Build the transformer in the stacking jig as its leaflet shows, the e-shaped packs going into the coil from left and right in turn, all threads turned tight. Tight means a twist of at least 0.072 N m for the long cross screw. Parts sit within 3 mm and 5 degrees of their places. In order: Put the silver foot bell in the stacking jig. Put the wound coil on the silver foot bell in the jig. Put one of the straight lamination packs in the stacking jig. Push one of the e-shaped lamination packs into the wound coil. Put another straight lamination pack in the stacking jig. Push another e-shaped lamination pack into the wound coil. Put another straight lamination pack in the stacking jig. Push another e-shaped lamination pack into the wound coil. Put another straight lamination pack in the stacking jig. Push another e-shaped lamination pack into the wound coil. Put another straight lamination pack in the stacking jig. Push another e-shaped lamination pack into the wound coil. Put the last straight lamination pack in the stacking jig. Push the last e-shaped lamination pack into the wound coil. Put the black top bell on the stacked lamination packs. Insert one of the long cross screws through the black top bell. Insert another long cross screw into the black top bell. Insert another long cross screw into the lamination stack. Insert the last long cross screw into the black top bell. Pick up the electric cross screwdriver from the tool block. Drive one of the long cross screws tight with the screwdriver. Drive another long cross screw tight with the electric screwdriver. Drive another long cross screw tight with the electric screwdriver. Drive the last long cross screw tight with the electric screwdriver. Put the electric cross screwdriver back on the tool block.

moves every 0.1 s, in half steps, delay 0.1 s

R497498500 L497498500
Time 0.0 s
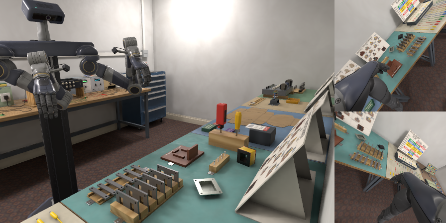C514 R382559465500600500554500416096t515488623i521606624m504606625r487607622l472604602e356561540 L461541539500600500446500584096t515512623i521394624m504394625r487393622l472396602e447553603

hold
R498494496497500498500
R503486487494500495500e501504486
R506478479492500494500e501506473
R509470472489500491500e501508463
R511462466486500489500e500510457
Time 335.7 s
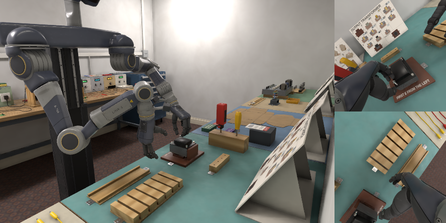C514 R491593454543571556456571444088t515495624i524598625m506599626r490541566l479539559e415576432 L515598503498600493421503561022t515472625i524435626m507435625r490459566l478460559e473524595

L495504506
L492500504
L492498504
L493498502
L493498502e502492501
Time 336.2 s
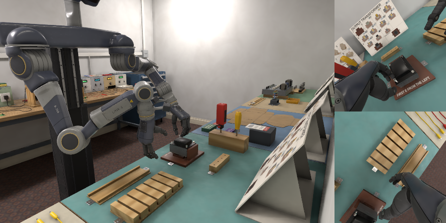C514 R491593454543571556456571444088t515495624i524598625m506599626r490541566l479539559e415576432 L514599504498600493421503561022t515472625i524435626m507435625r490459566l478460559e471524595

L493500502e506486502
L493500502e504488501
Le502494501
hold
hold
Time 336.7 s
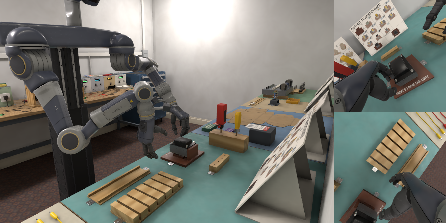C514 R491592454543571556456571444088t515495624i524598625m506599626r490541566l479539559e415576432 L513599505498600493421503561022t515472625i524435626m507435625r490459566l478460559e472522596

L498486499
L498476499
L497474500
L496480499
L496488499
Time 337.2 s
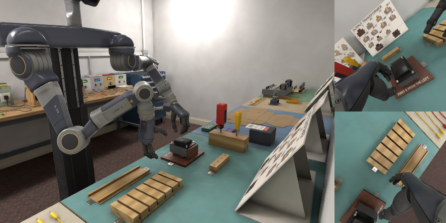C514 R491593454543571556456571444088t515495624i524598625m506599626r490541566l479539559e415576432 L513595505498600493421503561022t515472625i524435626m507435625r490459566l478460559e472518596

hold
hold
hold
L498498499t500501500i500498500
Lt500509501i500488502m500494501r500500503l501501501
Lt500523502i499477502m499481502r499499525l502504513
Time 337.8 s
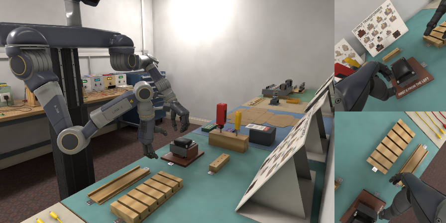C514 R491593454543571556456571444088t515495624i524598625m506599626r490541566l479539559e415576432 L513594505498600493421503561024t515473625i524434626m507434626r490460566l478460559e472517596

Lt500533499i498467499m498470501r496474550l499491538
Lt500529497i497472496m498469499r496448550l493459546
Lt500519497m498478498r498438526l491438528
Li499494498m499489498l495451505
Lr501481498l499475494
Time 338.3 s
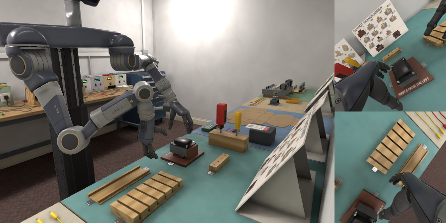C514 R491593454543571556456571444088t515495624i524598625m506599626r490541566l479539559e415576432 L513594505498600493421503561096t515511623i521395624m504396626r486404624l472413609e473517596

Ll501491496
Ll500494497
Le486520505
Le476538504
R494498501497494498500 L502488501497500500500t500487502i500513502m500508500r500507500l500506503
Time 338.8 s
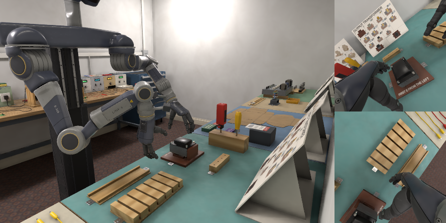C514 R491593454543571556456571444088t515495624i524598625m506599626r490541566l479539559e415576432 L513594505498600493421503561096t515512623i521394624m504394625r487393622l472396603e471519596

R493496502492482494500 L511468506495500504500t500483502i500517502m500512500r500512500l500509504e502462504
R492496501488470493500e495498486 L521448509492500507500t500485501i500514501m500512500r500511500l500508504e514418501
R490496503486462492500 L525434510491500508500t500496500i500503500m500511500r500511500l500505503e518386494
R489494504485460491500 L528426509490502510500t500497500i500503500m500505500r500504500l501506503e514370483
R489494504485458491500 L531424509490500510500t500499500i500499500m500501500r500504500l501503501e497406488
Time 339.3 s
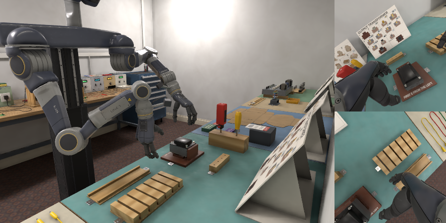C514 R489592455534574558476567429088t515495624i524598625m506599626r490541566l479539559e414576429 L518582507493599487421502562071t515496625i521410626m504410625r487409622l472406608e472506596

R489494504485458491500 L533424510488500509500t500492500i500502500m500499500r500503500l500503501e476476504
R488494506485458491500 L531426512487500510500t500501500i500499500m500501500e471520515
R487494507480454490500 L545426517486500512500t500493500i500504500m500504500
R487492507479446488500 L563424523483502515500t500502500i500500499m500502500
R487494507477442487500 L579434531481504518500t500497500i500501500
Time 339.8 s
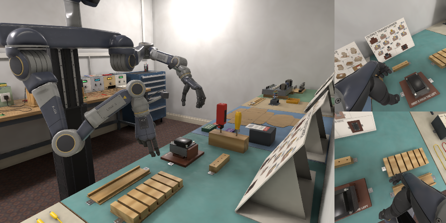C514 R485591457514582555520552417088t515495624i524598625m506599626r490541566l479539559e412577426 L532559511482595475421502562062t515490625i521413626m504412625r487412622l473412610e468501597

R485494506478440486500 L593454537481502518500t500503500
R484492508477440487500 L601476540481502518500
R483492509477442487500e484500482 L602492544481502515500
R484494511477440487500 L601508540483500515500
R483494509477440487500 L595518531487500513500m500501500
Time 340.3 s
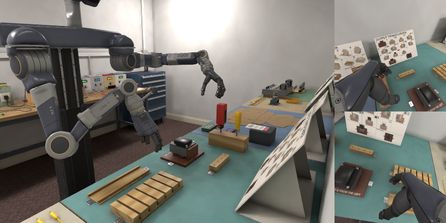C514 R482590458499591541564532430088t515495624i524598625m506599626r490541566l479539559e408578423 L556553520468586460423501564065t515493625i521413626m504412625r487412622l473412610e481512592

R483492509477440487500 L570524511492500507500
R480492510478440486500 L536528495e532512472
R480494510478440486500 L513520493
R479494511477442487500 L502508497
R480494510477444487500e481500485
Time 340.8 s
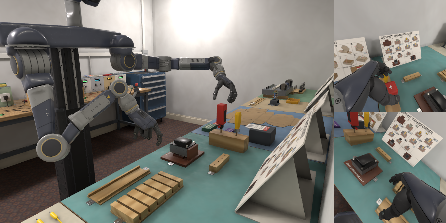C514 R477588460494598518596511472088t515495624i524598625m506599626r490541566l479539559e402579420 L569559521463582456423500564065t515493625i521413626m504413625r487412622l472412610e494518583

R483494509479446488500
R485496506485456491500
R488498506489468494500
R492498504494482495500
hold
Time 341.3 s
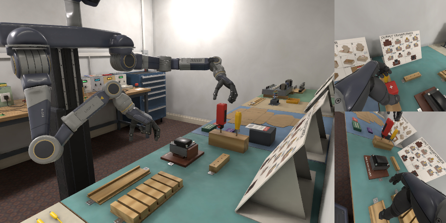C514 R474587462499600501599501512088t515495624i524598625m506599626r490541566l479539559e397579418 L569559521464582456423500564065t515493625i521413626m504413625r487412622l472412610e494518582

R496498499500500500500
hold
R498500499 L497500498
L495516496
L494536495
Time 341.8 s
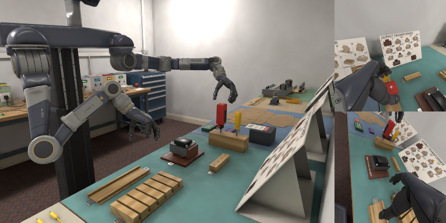C514 R474587462499600500599500513088t515495624i524598625m506599626r490541566l479539559e397579418 L569560521464582456423500564065t515493625i521413626m504413625r487412622l472412610e494518582

L495550496499498502500
L497556498
L497550498e501524493
L496540499e502516494
L497524500501500498500
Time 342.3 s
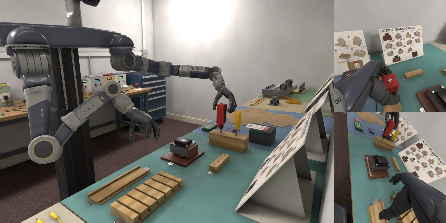C514 R474587462499600500599501513088t515495624i524598625m506599626r490541566l479539559e397579418 L569573520463581455422500563065t515493625i521413626m504413625r487412622l472412610e494525581

hold
hold
Li500501500m500503500r500502500l500499500
Lt500497500i500503500m500505500r500504500l500502500
Lm500505500r500504500
L496498499t500497500i500504500m500505500r500505500l500503499
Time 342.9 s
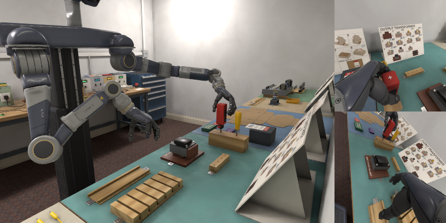C514 R474587462499600500599500512088t515495624i524598625m506599626r490541566l479539559e397579418 L569575521464582455422500563061t515492625i521415626m504417625r487415622l473414610e494527581

Lt500497500i500504500m500505500r500505500l500503499
Lt500497500i500504500m500505500r500505500l500504500
Lt500497500i500504500m500505500r500505500l500505500
Lt500496500i500505500m500505500r500505500l500506500
Li500505500m500505500r500506500
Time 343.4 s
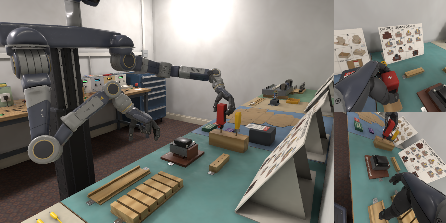C514 R474587462499600500599500512088t515495624i524598625m506599626r490541566l479539559e397579418 L569575520464582455422500563050t515487625i521421626m504424625r487423622l473420609e494527581

Lt500496500i500506500m500505500r500506500l500505500
Lt500495500i500506500m500505500r500506500l500505500
Lt500495500i500506500m500500499r500506500l500505500
Lt500500499i500507500m500499500r500501499l500505500
Lt500495499i500503499m500502500r500502499l500506500
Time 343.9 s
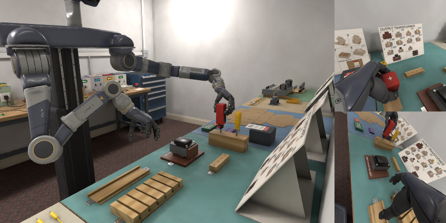C514 R474587462499600500599501512088t515495624i524598625m506599626r490541566l479539559e397579418 L569575520464582455422500563040t515484625i521430626m504428625r487430622l472429609e494527581

Lt501481496i500508497m500506499r500503499
Lt502468492i500514496m500509498
L497496500t503463489i499518495m500509497r501505499
L497478500t503465489
L496456499i499520494m500511496l500501500
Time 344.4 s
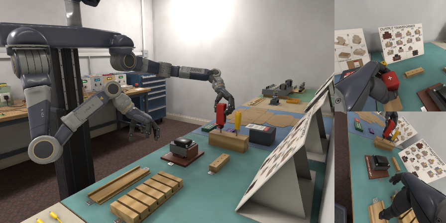C514 R474587462499600500599501513088t515495624i524598625m506599626r490541566l479539559e397579418 L569575521464582455422500563036t515481624i521430625m504430625r487430622l472433609e494527581

L496438499
L497428500e501462506
L496424499e505458504
L492426497e502462504
L476438479500502500500e497470508
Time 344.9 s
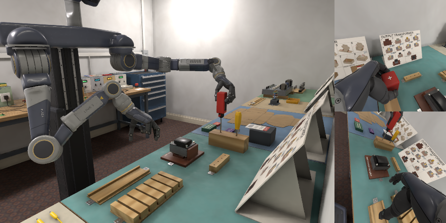C514 R474587462499600500599500513088t515495624i524598625m506599626r490541566l479539559e397579418 L569559520464582455422500563036t516481624i520430625m503430625r487430622l472434609e494519583

L455452460e482474516
L438470447500504500500e478482518
L430482440500506500500e481490515
L428490436499506502500e482490514
L428490436499504502500t501466489
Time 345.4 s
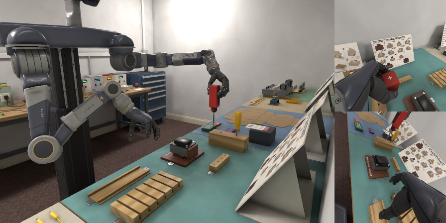C514 R474587462499600500599501513088t515495624i524598625m506599626r490541566l479539559e397579418 L555550508462582457425500566036t516481624i520430625m503430625r487430622l472434609e489513587

L429490438499506502500
L429490438500506500500e495484504
L429490438500506500500e501476498
L428490436
L431490436500504500500
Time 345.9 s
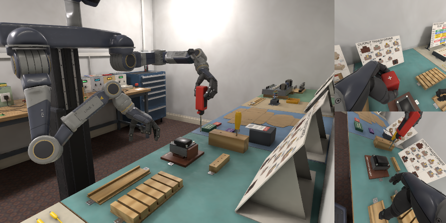C514 R474587462499600500599501512088t515495624i524598625m506599626r490541566l479539559e397579418 L536548491460582459428499569036t516481624i520430625m503430625r487430622l472434609e487508589

L433494440500506500500e514478488
L439504448e514484488
L450516456500502500500e517488485
L465524470500502500500t500466489m501511496e515496487
L479526484e509506495
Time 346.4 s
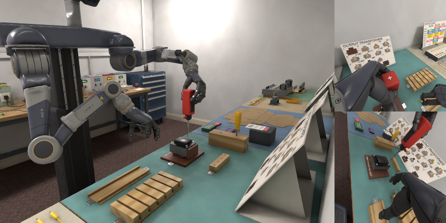C514 R474587462499600500599501512088t515495624i524598625m506599626r490541566l479539559e397579418 L521550476458582460430499572036t516481624i520430625m503430625r487430622l472434609e490504586

L488518493e505508496
L494508498e503504500
Re502498497 Le501500498
hold
hold
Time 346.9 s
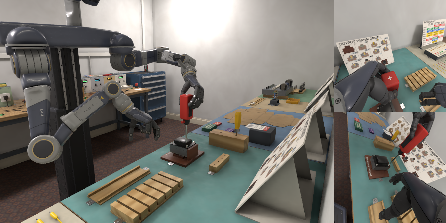C514 R474588462499600500599501512088t515495624i524598625m506599626r490541566l479539559e397579418 L519554475458581460430499572036t515481624i520430625m504430625r487430622l472434609e491504585

hold
hold
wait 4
L497502500
L499508502
L499510502
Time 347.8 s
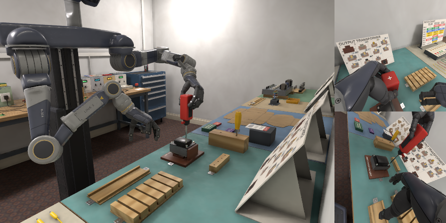C514 R474587462499600500599501512088t515495624i524598625m506599626r490541566l479539559e397579417 L520555475458582460430499572036t515481624i520430625m504430625r487430622l472434609e491505585

L497508500
L497506500
L497506500
L497504500
L497504500
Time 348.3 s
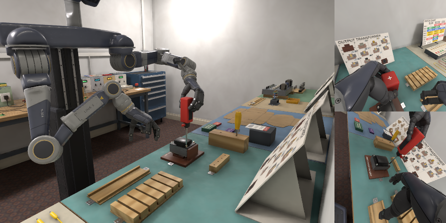C514 R474587462499600500599501512088t515495624i524598625m506599626r490541566l479539559e397579417 L520558475458581460430499572036t515481624i520430625m504430625r487430622l472434609e491507585

L497508500
L497510500
L496512499
L496514499
Lt497466489i500520494r500504499
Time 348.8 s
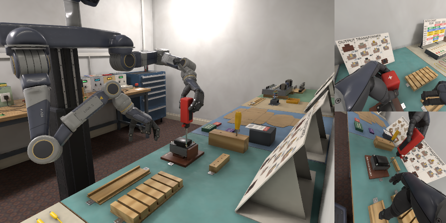C514 R474587462499600500599500512088t515495624i524598625m506599626r490541566l479539559e397579417 L520559475458581459430500572036t518481624i520430625m504430625r488431621l472434609e491508585

hold
hold
hold
L495512504
hold
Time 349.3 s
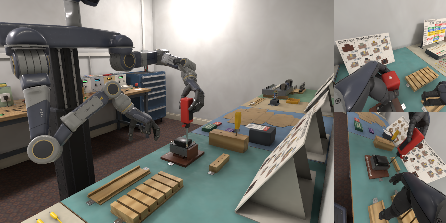C514 R474587462499600500599500512088t515495624i524598625m506599626r490541566l479539559e397579417 L520559475459581459430500571036t518481624i521430625m504431625r488432621l472434609e491508585

L493512502t495466489m501510497
hold
L494514501
hold
hold
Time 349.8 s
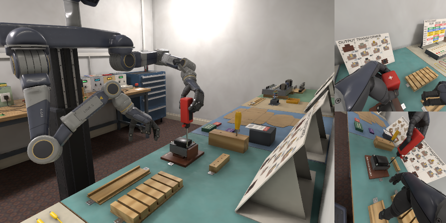C514 R474587462500600500599500513088t515495624i524598625m506599626r490541566l479539559e397579417 L520559475459581459430500571036t517481624i521430625m505430625r488431621l472434609e491508585

Lt501465489m500509498
hold
L496510502
hold
hold
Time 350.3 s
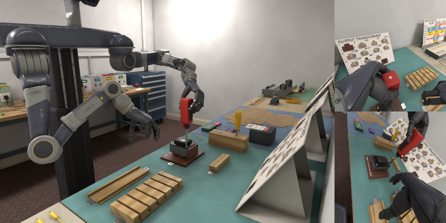C514 R474587462499600501599500512088t515495624i524598625m506599626r490541566l479539559e397579417 L520559475458581459430500572036t518481624i521430625m505430625r488432621l472434609e491508585

L494510501
hold
hold
L496510502e504500495
Le504500495
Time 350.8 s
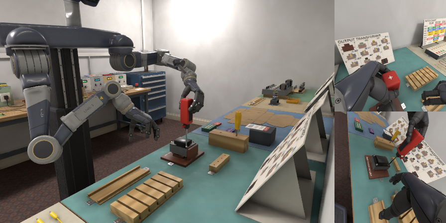C514 R474587462500600500599500513088t515495624i524598625m506599626r490541566l479539559e397579417 L520559475458581459430500572036t518481624i521430625m505430625r488432621l472434609e491509585

hold
L494510501
hold
Lt498465489m500510497
L493510502
